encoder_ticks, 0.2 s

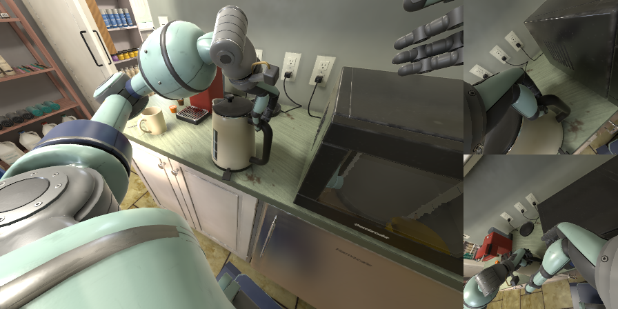R joints 100 27 -45 122 -93 90 -44, 384 37 398, -8 87 -48, 92 -12 -38, 96, tips 15 -12 123, 21 106 124, 4 106 125, -13 107 122. L joints 83 60 -55 134 72 -98 63, 449 221 182, 0 0 -100, -100 7 0, 16, tips 15 -32 124, 15 -62 125, 4 -63 125, -13 -64 121. Torso joints 382. Camera 114 52 416, 57 46 -68, 63 -78 -1
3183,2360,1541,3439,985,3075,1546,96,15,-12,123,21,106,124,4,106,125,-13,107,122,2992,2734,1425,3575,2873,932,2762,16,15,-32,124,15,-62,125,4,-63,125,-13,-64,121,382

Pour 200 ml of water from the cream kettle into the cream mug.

3184,2360,1541,3440,985,3076,1548,96,15,-12,123,21,106,124,4,106,125,-13,107,122,2982,2766,1447,3599,2913,969,2705,1,20,-70,103,20,-37,114,5,-50,120,-12,-57,119,382
